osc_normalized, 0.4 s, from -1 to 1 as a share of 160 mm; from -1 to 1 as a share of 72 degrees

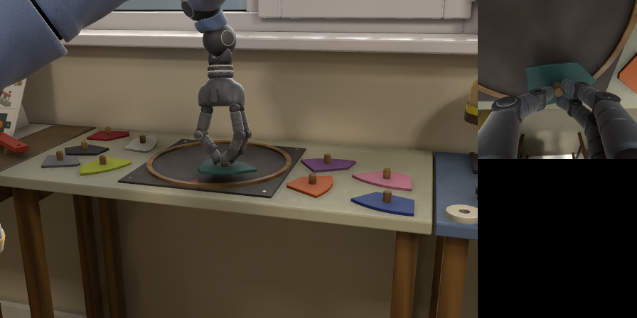R 690 -183 62, -16 -16 -98, 39 -92 8, 6, tips 0 -17 177, 15 15 178, -15 8 177. Base. Camera -231 -1037 455, 72 63 -31, 65 -76 -2

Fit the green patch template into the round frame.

[-0.008, 0.007, -0.050, 0.003, -0.004, 0.003, 1.00, 0.000, 0.000, 0.000, 0.000, 0.000, 0.000, 0.000, 0.000, 0.000, 0.000, 0.000, 0.000]
